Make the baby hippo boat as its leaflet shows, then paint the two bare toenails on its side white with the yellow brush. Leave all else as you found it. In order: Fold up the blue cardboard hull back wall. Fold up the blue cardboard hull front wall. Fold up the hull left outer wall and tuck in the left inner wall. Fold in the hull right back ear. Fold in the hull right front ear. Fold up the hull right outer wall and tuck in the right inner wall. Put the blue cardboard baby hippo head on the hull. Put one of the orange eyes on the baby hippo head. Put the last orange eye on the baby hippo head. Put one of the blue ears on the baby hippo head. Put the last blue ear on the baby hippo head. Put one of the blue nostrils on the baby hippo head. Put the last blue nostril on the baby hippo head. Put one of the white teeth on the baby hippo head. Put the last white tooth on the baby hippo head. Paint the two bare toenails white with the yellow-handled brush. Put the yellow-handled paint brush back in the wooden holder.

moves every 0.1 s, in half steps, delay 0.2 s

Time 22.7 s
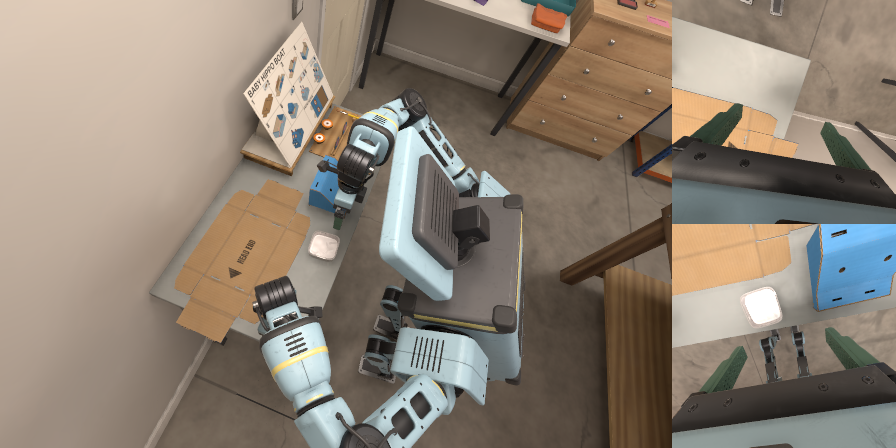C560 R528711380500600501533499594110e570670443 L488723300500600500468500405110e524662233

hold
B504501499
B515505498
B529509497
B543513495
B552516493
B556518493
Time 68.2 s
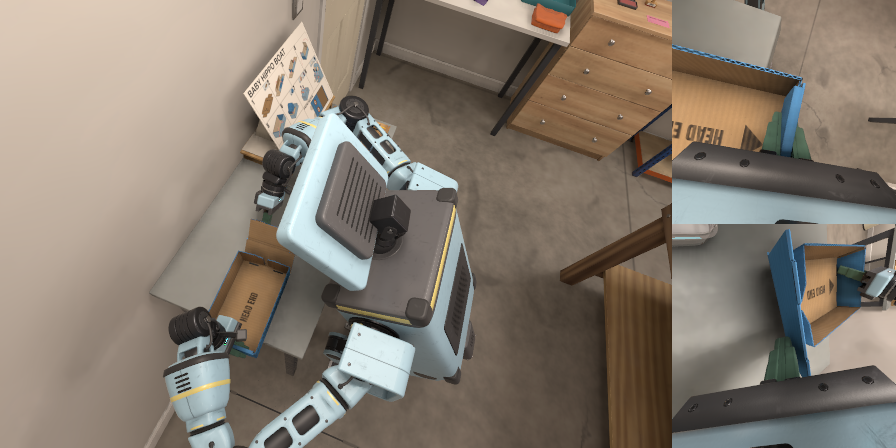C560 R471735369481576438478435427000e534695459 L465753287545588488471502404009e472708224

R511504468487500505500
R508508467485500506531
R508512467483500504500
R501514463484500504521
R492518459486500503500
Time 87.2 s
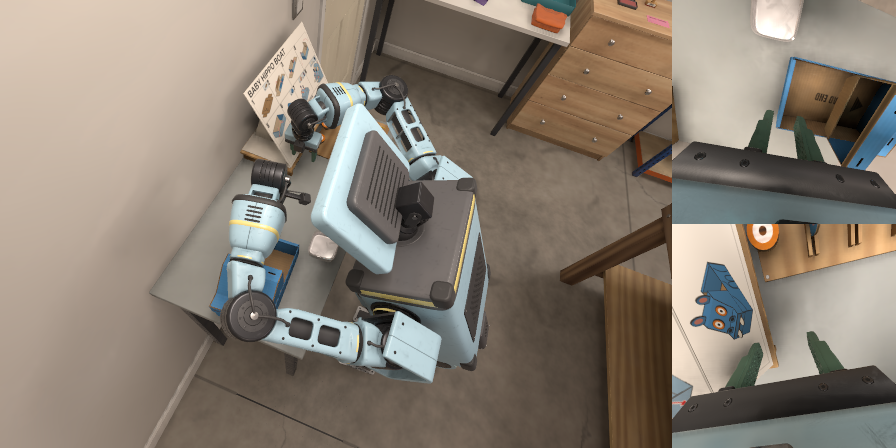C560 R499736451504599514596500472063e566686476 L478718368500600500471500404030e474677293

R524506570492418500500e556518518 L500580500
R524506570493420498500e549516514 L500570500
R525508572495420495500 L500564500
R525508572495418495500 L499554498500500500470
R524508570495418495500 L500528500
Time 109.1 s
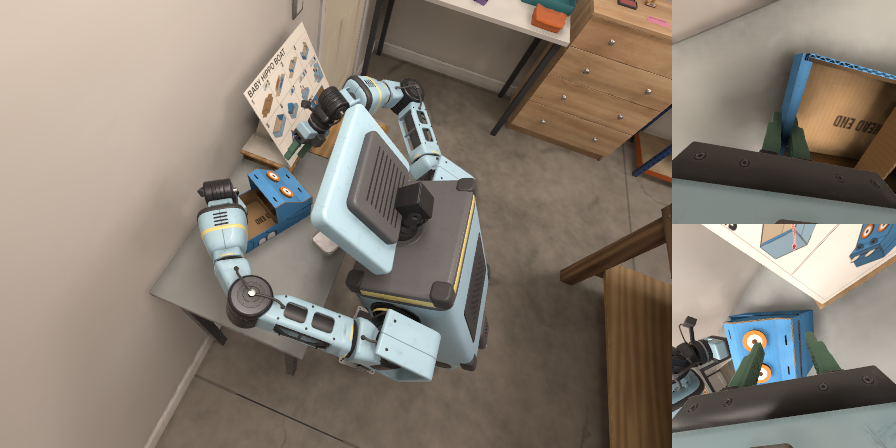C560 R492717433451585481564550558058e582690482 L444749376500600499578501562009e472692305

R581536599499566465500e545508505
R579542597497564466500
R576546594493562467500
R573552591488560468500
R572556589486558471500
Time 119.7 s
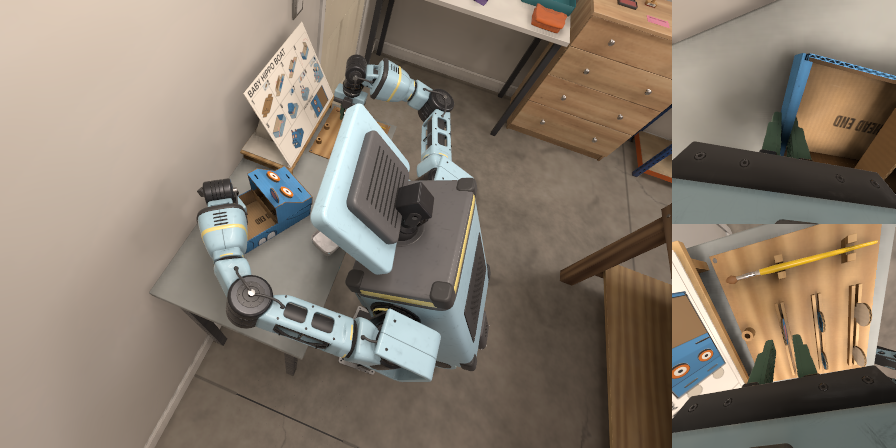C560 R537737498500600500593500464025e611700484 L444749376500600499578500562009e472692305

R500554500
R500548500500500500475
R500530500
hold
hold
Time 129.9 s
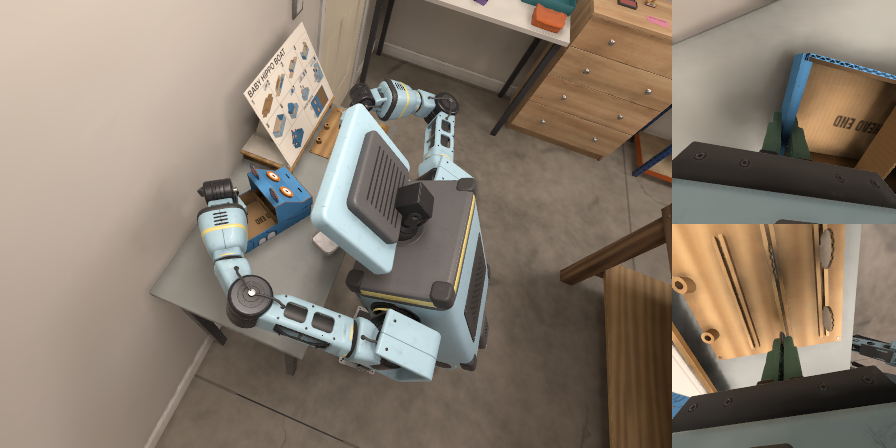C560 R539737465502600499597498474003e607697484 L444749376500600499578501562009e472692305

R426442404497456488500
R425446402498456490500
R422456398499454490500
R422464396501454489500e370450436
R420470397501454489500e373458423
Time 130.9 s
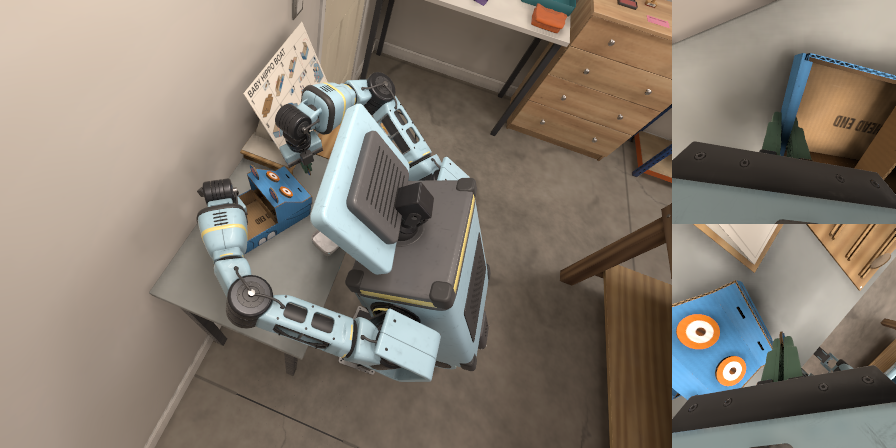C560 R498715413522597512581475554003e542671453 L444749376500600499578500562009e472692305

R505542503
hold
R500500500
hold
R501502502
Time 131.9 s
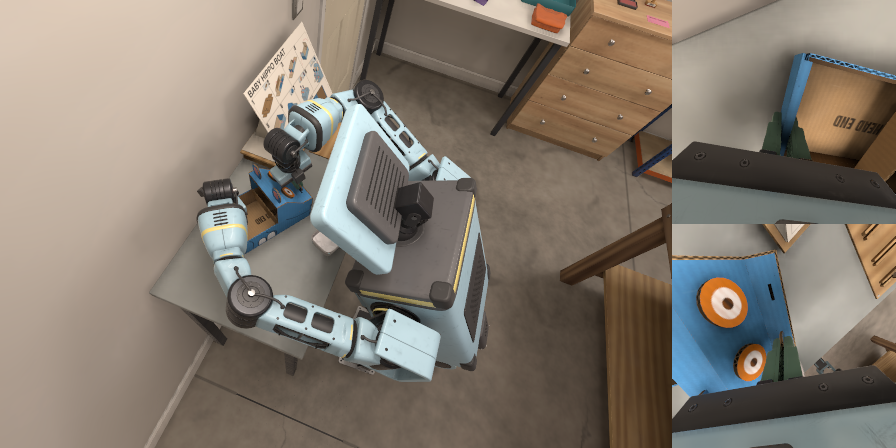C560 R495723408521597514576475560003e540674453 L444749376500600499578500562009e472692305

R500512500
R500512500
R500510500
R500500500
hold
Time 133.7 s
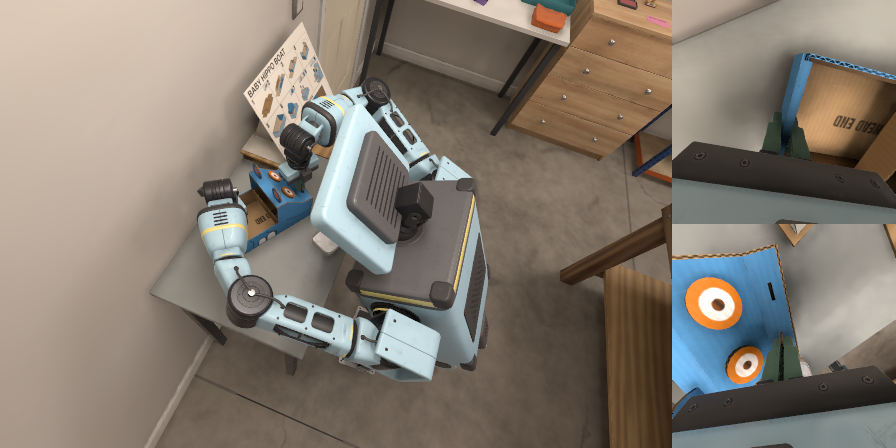C560 R497727409505600502579495562003e547678461 L444749376500600499578500562009e472692305

hold
R498500501
R498504500502500500500
R498506501
R500508500501500502500
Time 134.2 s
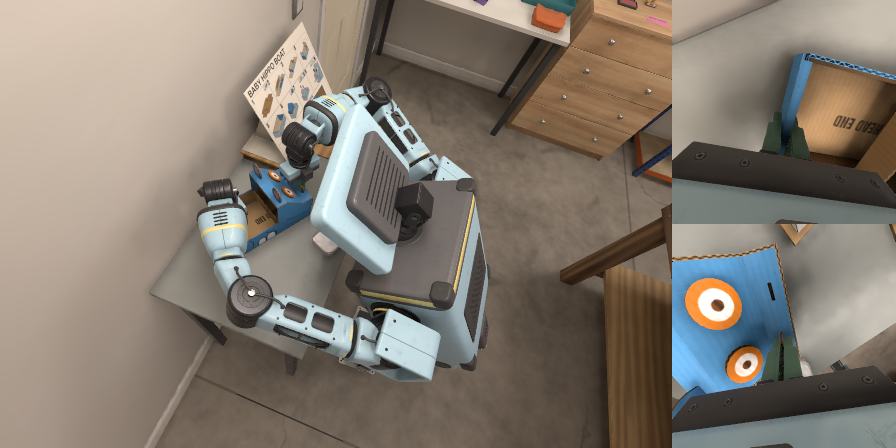C560 R496727409504600501579496562003e548679463 L444749376500600499578500562009e472692305

R502508499498500507500
R504508499498500507500
hold
R502508499500500500500
hold
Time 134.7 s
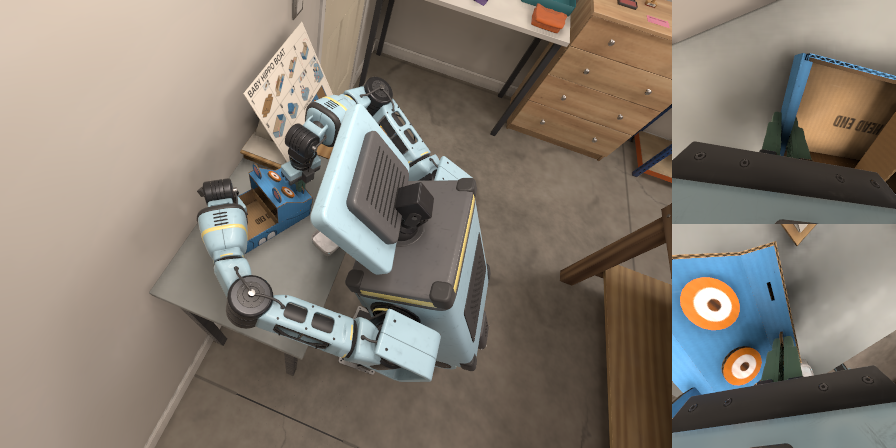C560 R497728408500600500579500562003e549679464 L444749376500600499578501562009e472692305

hold
R500500500
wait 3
R500500500500500500513
hold
hold
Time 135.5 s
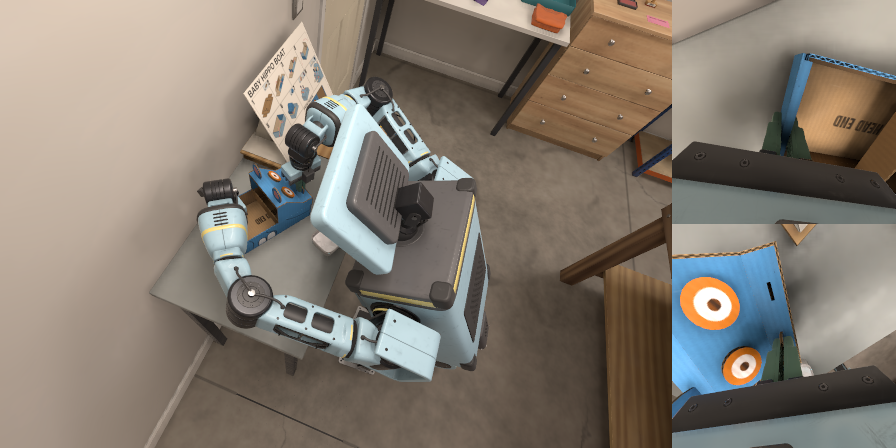C560 R497728408500600501579499562003e549679464 L444749376500600499578500562009e472692305

hold
R501486502
R503454503
R516440521500506500500
R540462558500522500500
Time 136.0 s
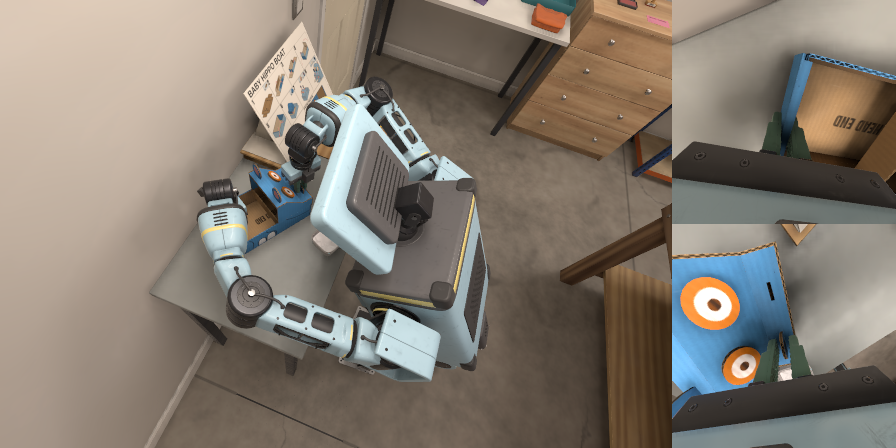C560 R497726409501600501579499562016e550678464 L444749376500600499578500562009e472692305

R561492592500534500500e590508559
R572510610500538500500e607518563
R575518613500540500500e612532558
R573524613500540500500e614540549
R573526613502540499509e613544539
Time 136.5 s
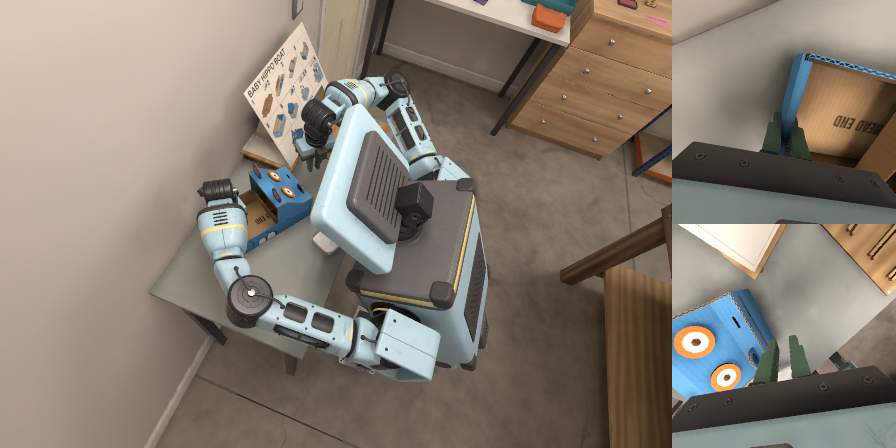C560 R508720426500600500590500544016e567679474 L444749376500600499578500562009e472692305

R573528613501540498500e608548528
R574530611500540498500e608550518
R572532611500540500500e603552508
R572534611502540499500e597548500
R572538611502538499500
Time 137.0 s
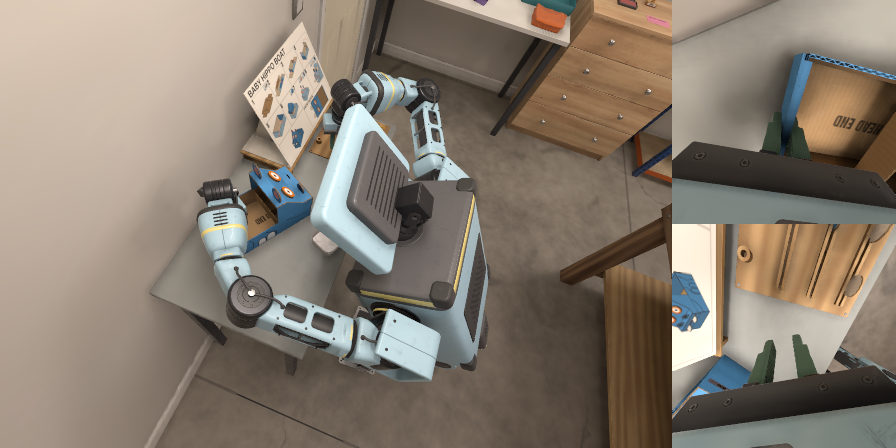C560 R530728459500600500600500504025e603694484 L444749376500600499578500562009e472692305

R572540610500538500500
R572542610499538498500
R559536592502532499500
R531520550502518499500
R508504514
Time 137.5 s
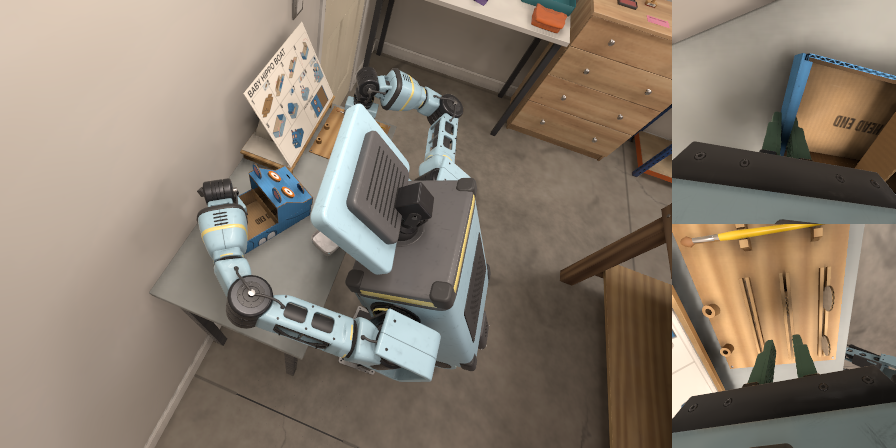C560 R548737486500600499596499471025e622704482 L444749376500600499578500562009e472692305

hold
hold
hold
R498522500
R498542499
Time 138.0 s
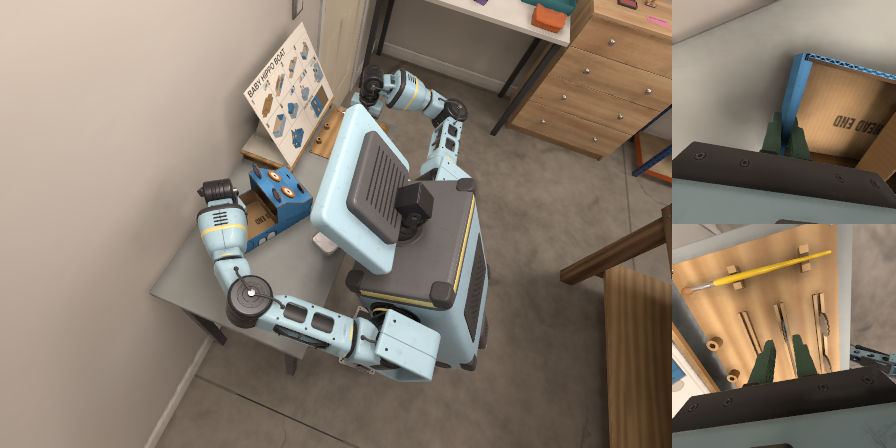C560 R552740492501600500593499464025e625706481 L444749376500600499578500562009e472692305

R499552498
R500548500500500500475
R500530500
hold
hold
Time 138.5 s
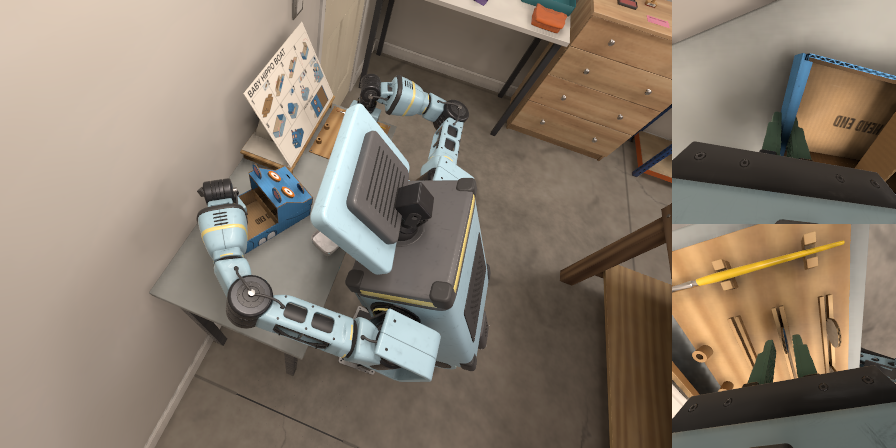C560 R552750492501600500593499464023e627707480 L444749376500600499578500562009e472692305

R498494499
R492464494
R483430484500494500500
R458420457499482498500
R434428430498470494500
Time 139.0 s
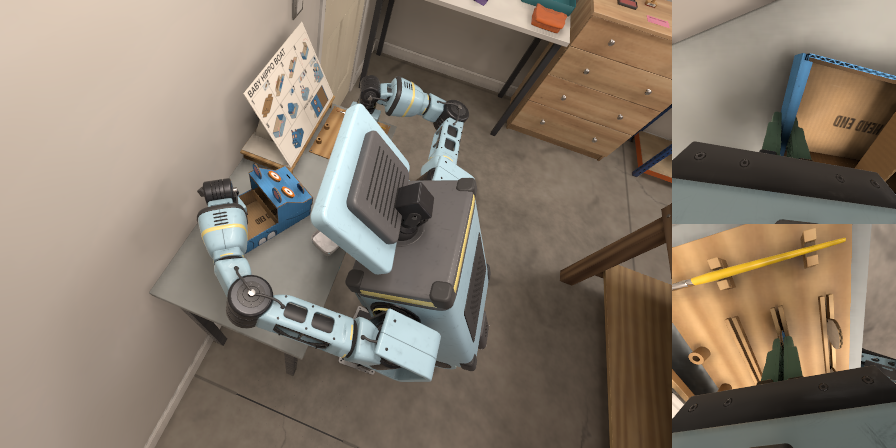C560 R552748491501600500593499464003e626706480 L444749376500600499578500562009e472692305

R420436413500464492500
R414440408498462492500e395438509
R414446408498462492500
R414450408500464492500
R413460405500462492500
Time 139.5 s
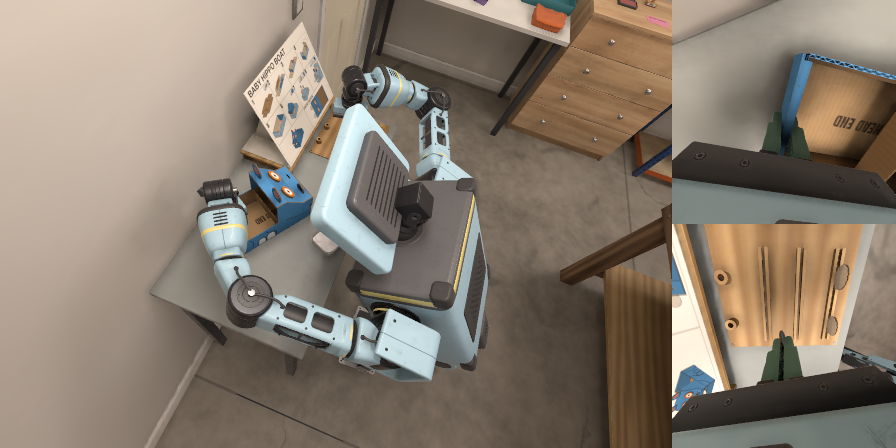C560 R534729473506600500599494490003e604696484 L444749376500600499578500562009e472692305

R411464405500460492500e377448466
R409468404500460494500e378450453
R409472404500462494500e380460442
R409482404502460493500e381470432
R409490402502460493500e390464419
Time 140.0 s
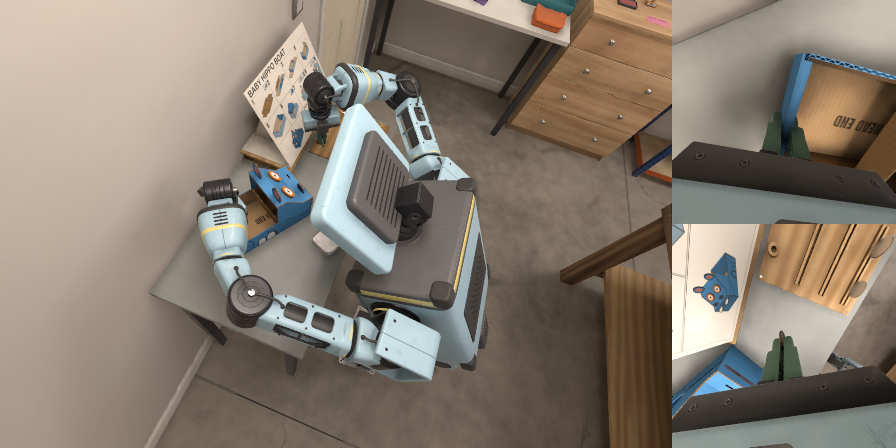C560 R510718448513599504596486525003e572680477 L444749376500600499578501562009e472692305

R413498405505460495500e402462410
R423508417505462495500
R454534450501476498500
R486556485
R501544504
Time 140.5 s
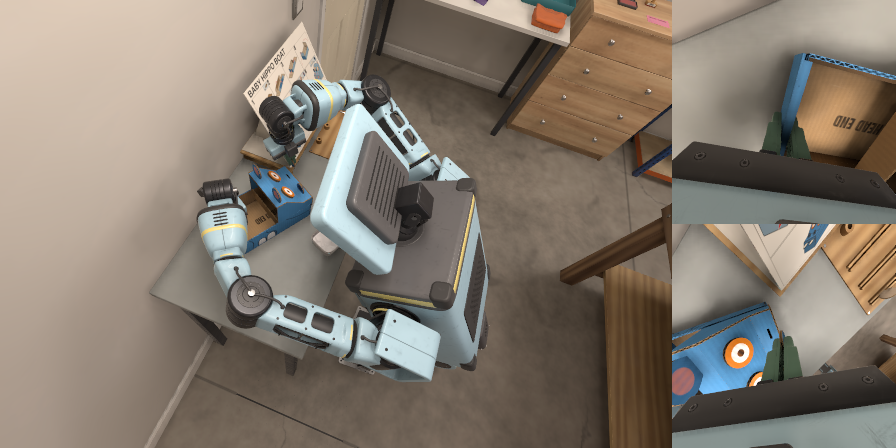C560 R487716423518598513579478557003e543673455 L444749376500600499578500562009e472692305

hold
hold
hold
R501500502
R501504504
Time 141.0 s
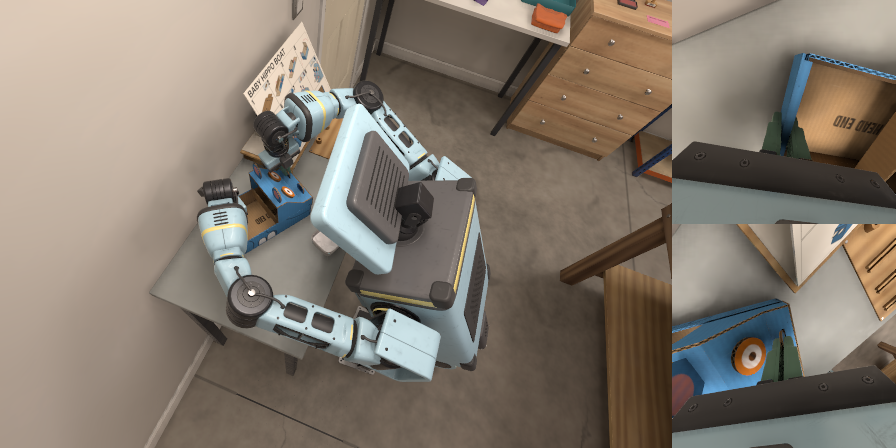C560 R485723421517598513577478560003e540676454 L444749376500600499578500562009e472692305

R501506506502498500500
R501508504
R501510502
R500512500
R500500500
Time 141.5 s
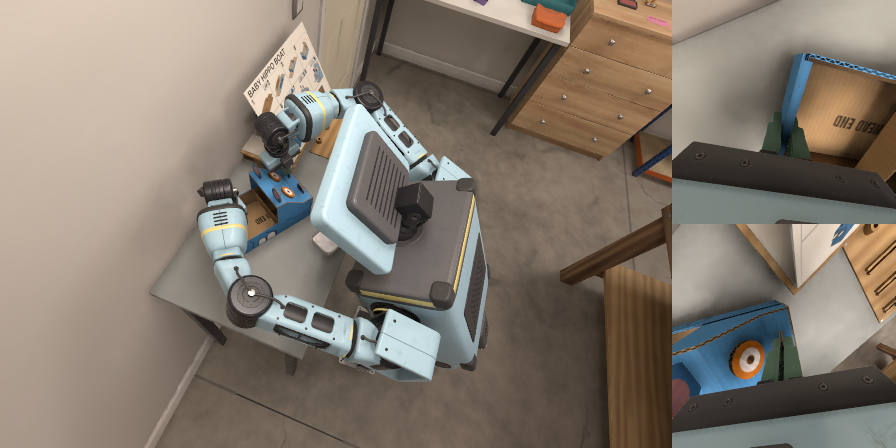C560 R485725422517597514576478561003e541677455 L444749376500600499578500562009e472692305

hold
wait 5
R499500498
R497502497
R495502497
R495502497498500501500
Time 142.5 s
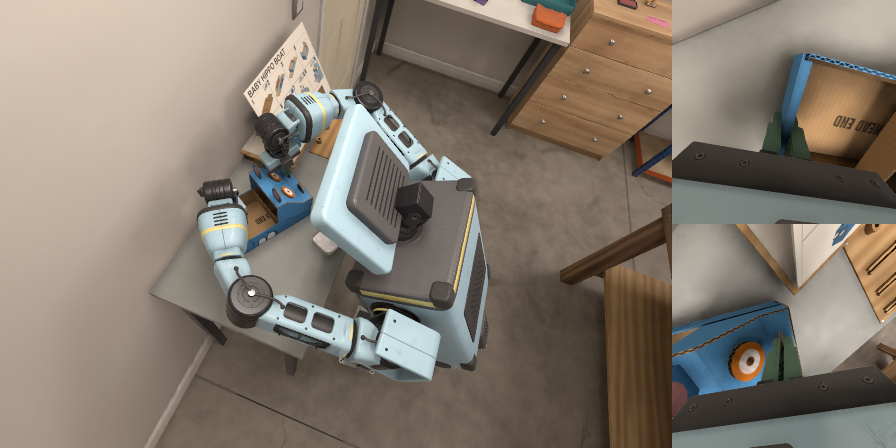C560 R485725422517597514576478561003e540677455 L444749376500600499578500562009e472692305

R500502500492500508500
R504504501484500519500
R507504504481500521500
R505504505483500521500
R503502503491500513500
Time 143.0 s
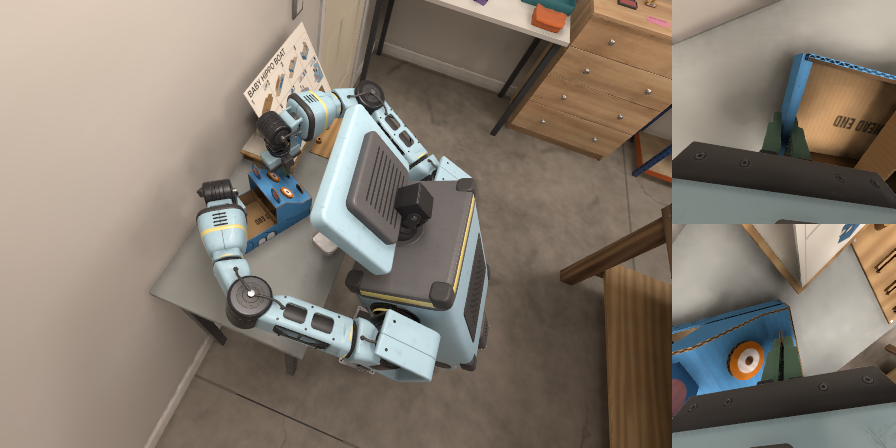C560 R485726421509599507578488562003e545679461 L444749376500600499578500562009e472692305

hold
hold
R498508501498500501500
R499516502498500501513
R501512502498500501500
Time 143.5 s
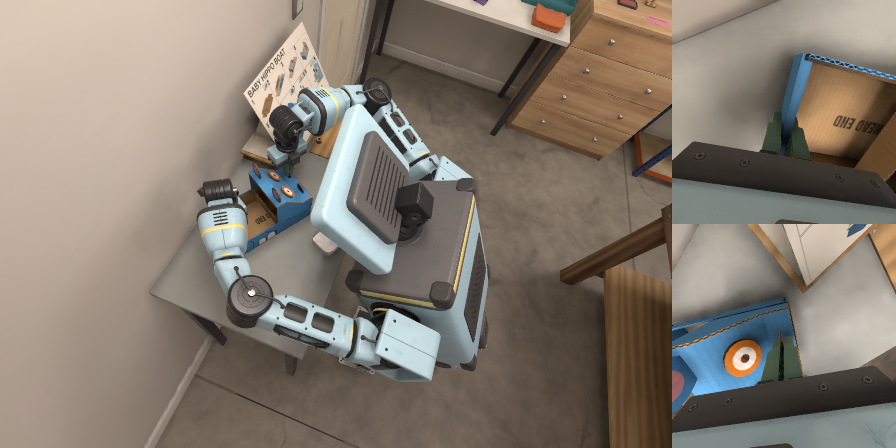C560 R486726422502600501578498562003e549681464 L444749376500600499578500563009e472692305

R500504500
hold
R500494500
R502464499
R507436504
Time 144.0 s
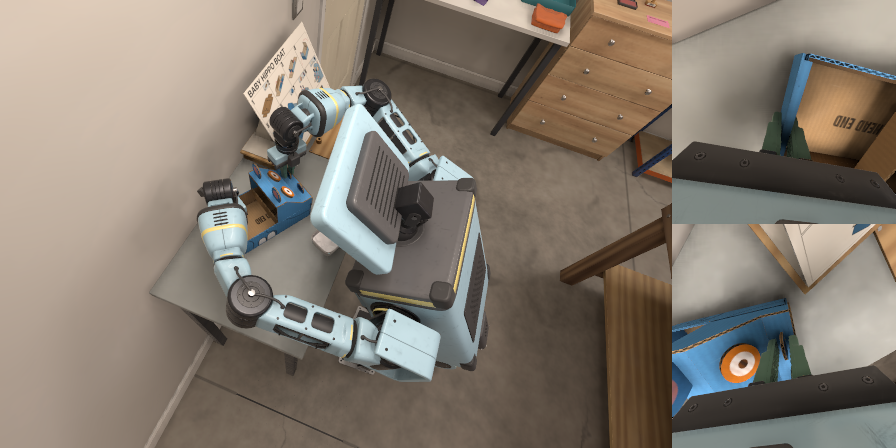C560 R486728422501600500578499562016e549682465 L444749376500600499578500562009e472692305

R537448522503492503500e537472515
R570480540505484505500
R595506556506482507500
R603518562508480506500
R605524562508480506500
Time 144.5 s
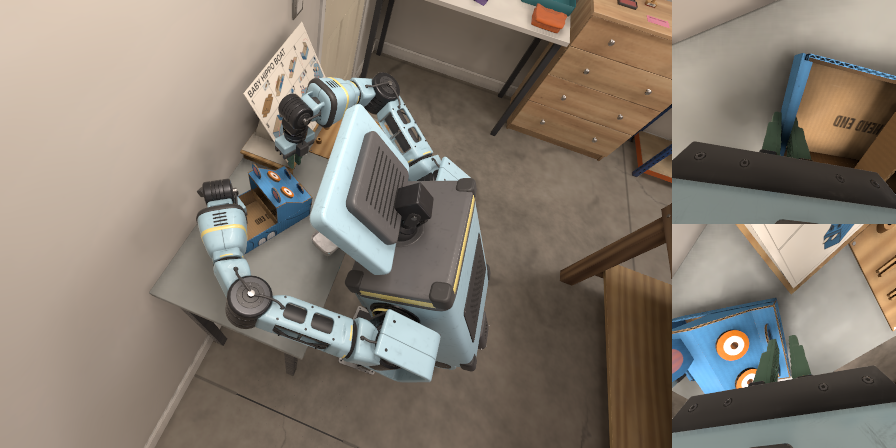C560 R493718426499600502575499567016e556677468 L444749376500600499578500562009e472692305

R604528560506480507538
R604530560506480507500e627542537
R602532560506480509500
R602534558506480507500
R602536560506480507500
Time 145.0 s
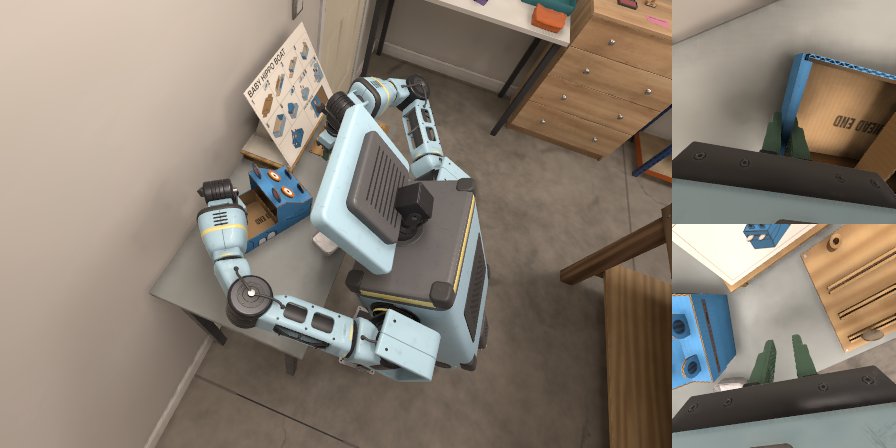C560 R521725443491599507561500579032e588687482 L444749376500600499578500562009e472692305

R600538559506480507500
R599540557504480507500
R599542557504480507500
R595538554504482507500
R560524532503490503500
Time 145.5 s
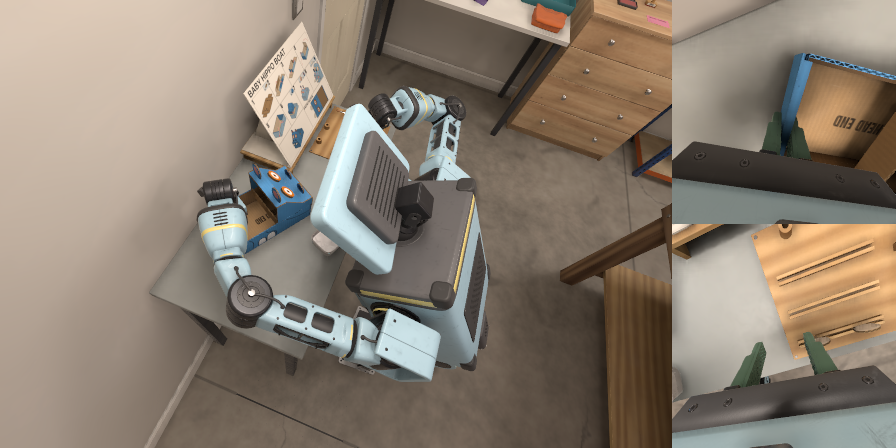C560 R549735458482598508544501590054e627705480 L444749376500600499578500562009e472692305

R519508511
hold
hold
R500500500
hold
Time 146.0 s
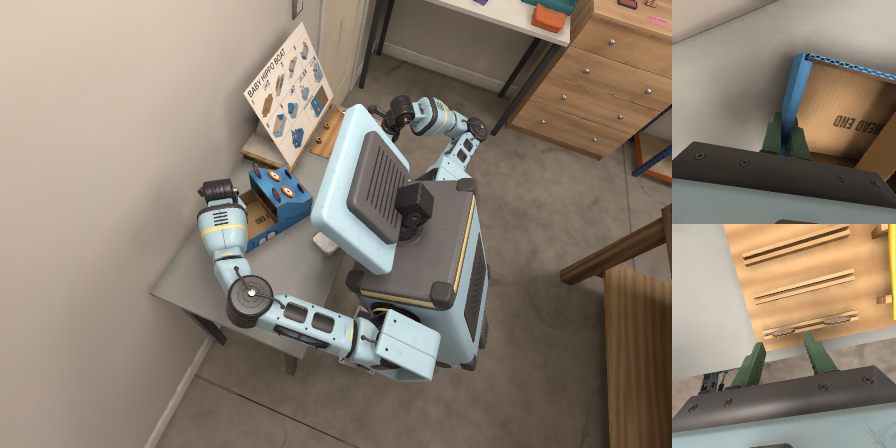C560 R562740466478597508537501593054e645714470 L444749376500600499578500562009e472692305

R498512501500498500500
R490532503
R487546505
R487550505502500501500
R491538504502500501480
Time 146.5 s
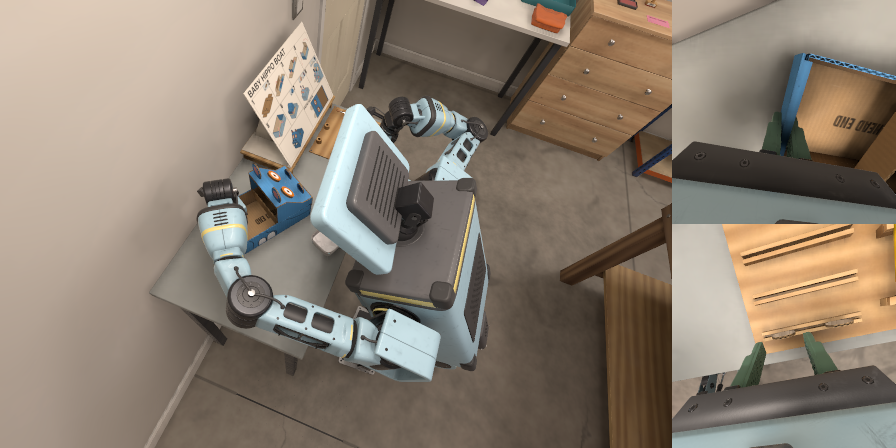C560 R561743466478597508536500593054e646714470 L444749376500600499578500562009e472692305

R496518501
hold
hold
R498480499
R495446495498504499496e472496518
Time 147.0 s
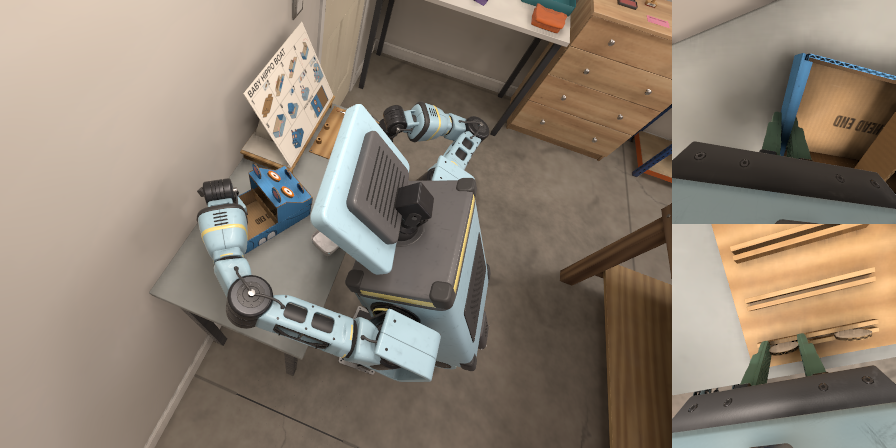C560 R559751467477597509536500593037e646713469 L444749376500600499578500562009e472692305

R483430484493520489500
R467436467485544475500
R455446454477560467500
R449452447471566466500
R449456445465568470500
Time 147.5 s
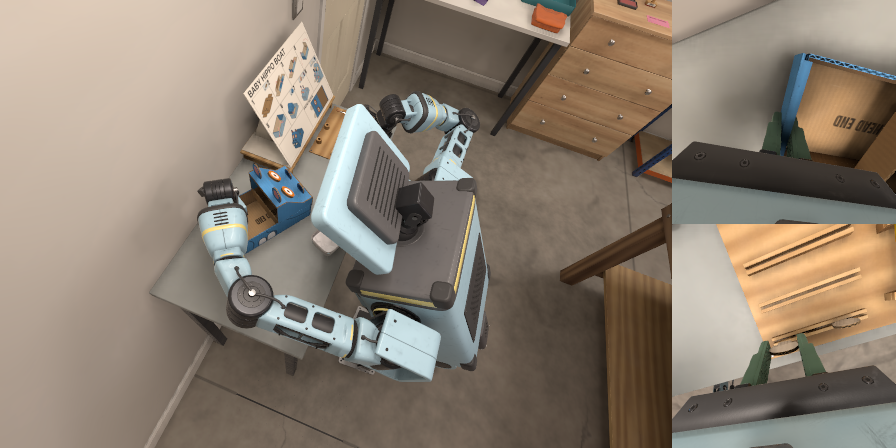C560 R555739463487599507551501586037e633708477 L444749376500600499578501562009e472692305

R449462447462568473500
R449470447461568477500e444476506
R449478445458568482500
R449482445456568489500
R449488447455570495500
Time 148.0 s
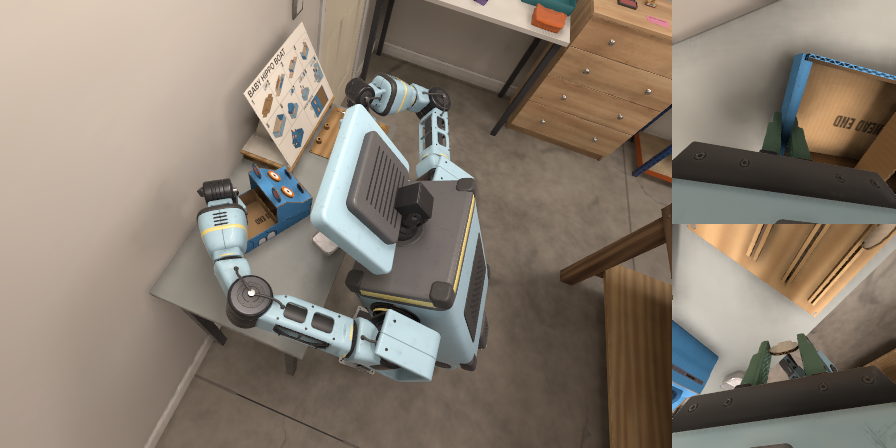C560 R541728449510596475592501539037e606697484 L444749376500600499578500562009e472692305

R449496447455570503500
R449502447455570510500
R447508448456570515500
R448516449457570519500
R451520453462566522500
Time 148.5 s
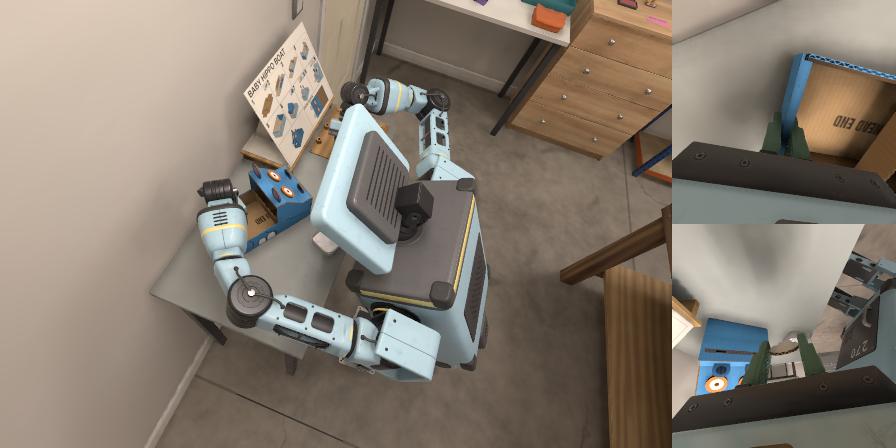C560 R527725434484578439597500475037e609700484 L444749376500600499578500562009e472692305

R457522460471558522500
R462522464477550522500
R462524464482536519500
R456528458
R461526462499504504500
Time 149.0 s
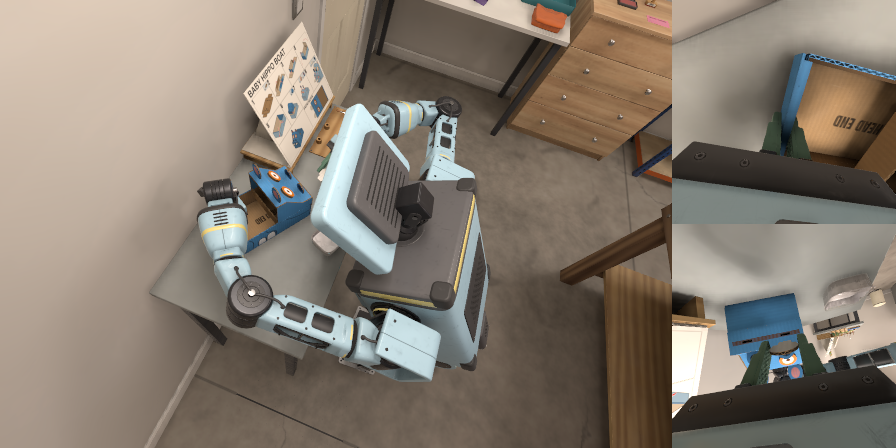C560 R514730422437551441568500427037e621706482 L444749376500600499578500562009e472692305

R480514480
hold
R504498501500500500500
hold
hold
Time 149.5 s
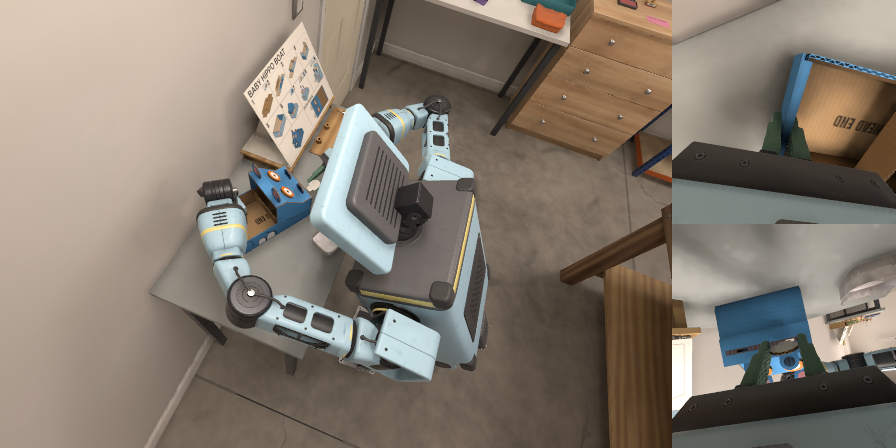C560 R507735415430545444563500422037e612706484 L444749376500600499578500562009e472692305

R498502499
R497502495
R494502493502500499500
R494502491e485492504
R494500491
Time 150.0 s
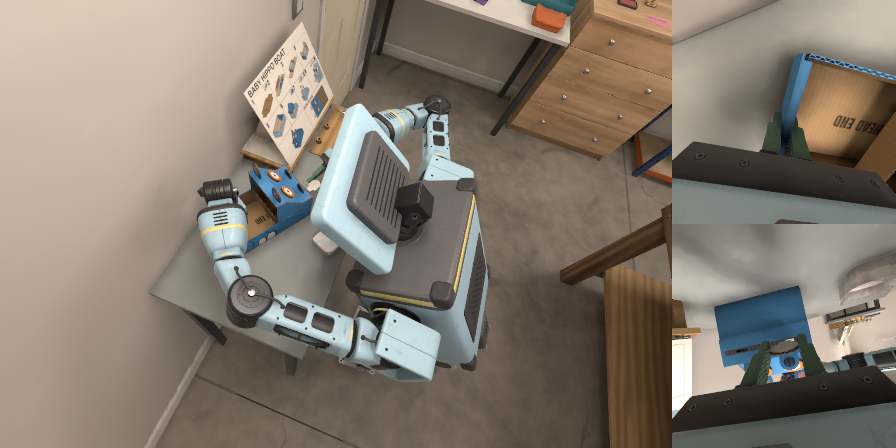C560 R507735415431545444563500422037e611706484 L444749376500600499578500562009e472692305

R494500491502500499500
R494502493
R494500493
R492500494
R492500494
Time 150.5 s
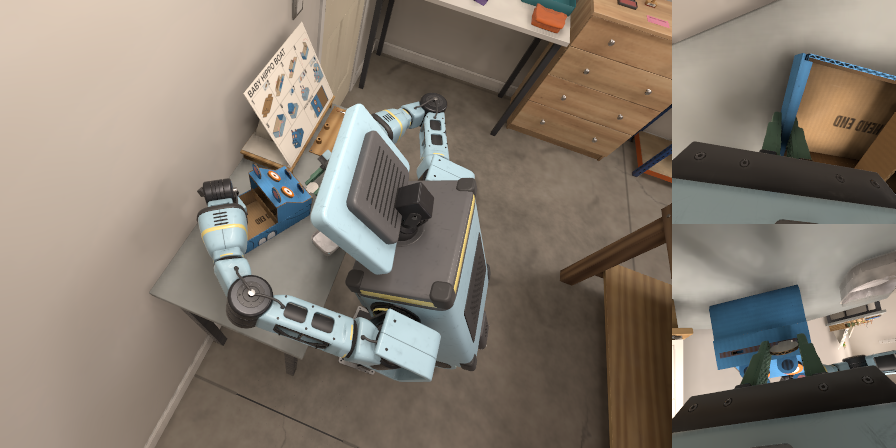C560 R505736412431547445563501422037e607705485 L444749376500600499578500562009e472692305

R502500501
R503500503 L502498501
hold
L500500500
hold
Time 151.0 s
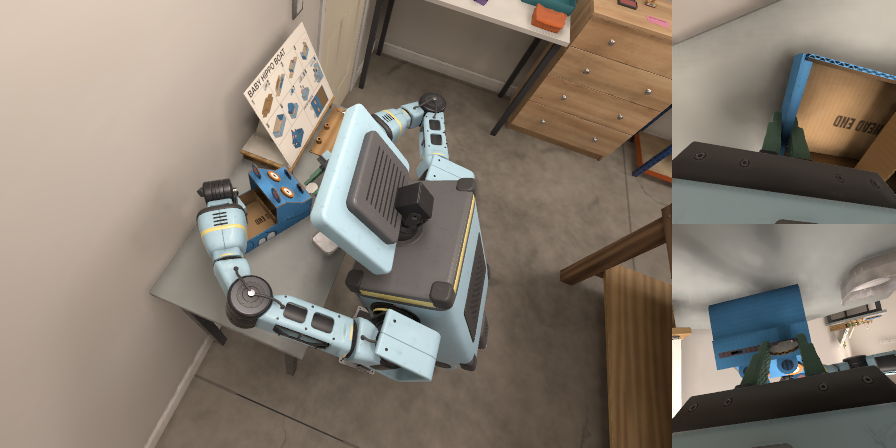C560 R505736412431547445563501422037e607705485 L444749376500600499578501562009e472692305

hold
R499498498
R499496498
R498494499
R498496499498500501500
R498500499492500508500
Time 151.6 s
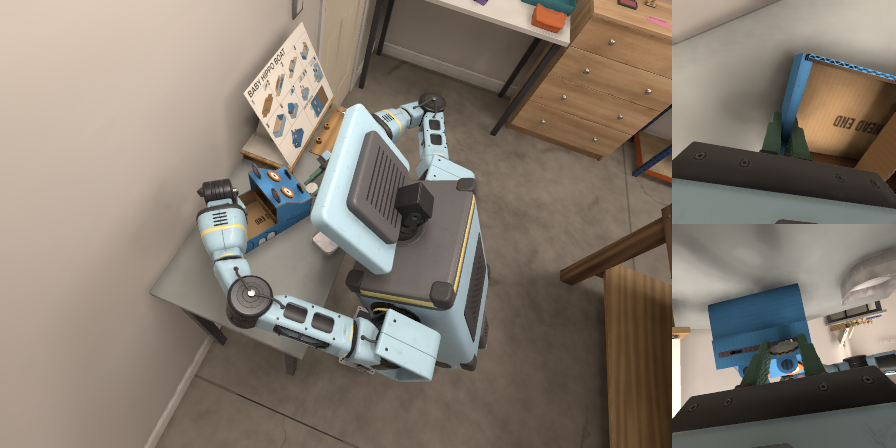C560 R504735412431547445563501422037e607705485 L444749376500600499578500562009e472692305

R498504499486500518500
R498506499483500521500
R498506499483500521500
R498504499489500513500
hold
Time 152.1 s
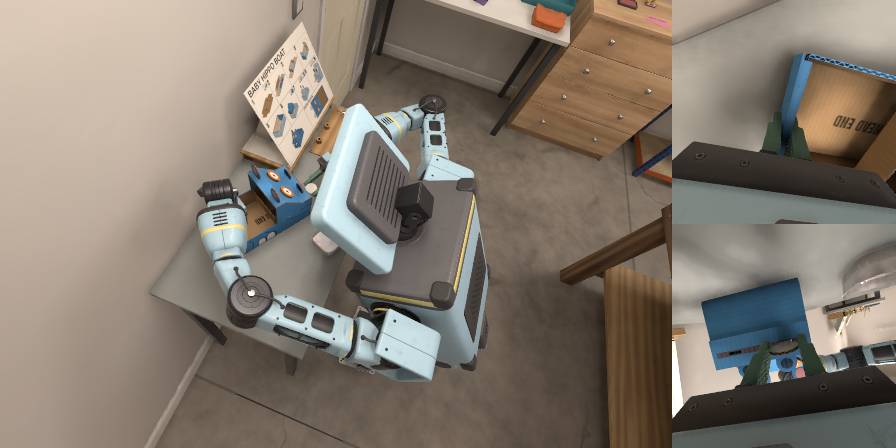C560 R504736411426532441563500422037e609708484 L444749376500600499578500562009e472692305

hold
R500500500
hold
hold
R498500499
R495500497
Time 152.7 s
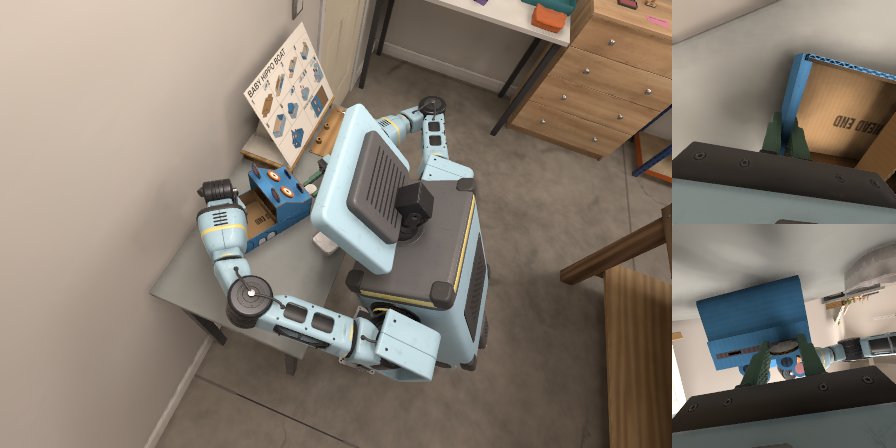C560 R504736411425527440563500422037e610708484 L444749376500600499578500562009e472692305

R495500495
R495500495
R495500495
R495500495
hold
